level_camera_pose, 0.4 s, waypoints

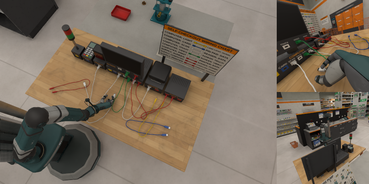R -217 1206 410, 16 50 85, 98 0 -19, 16, tips 15 25 124, 15 68 125, 6 44 74. Base. Camera 2088, 0 94 35, 100 0 0
R446801352516550585598500481016t500500500i500500500m500500500 B500500500

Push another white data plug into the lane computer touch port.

R450804353517550585598500480016i500501500
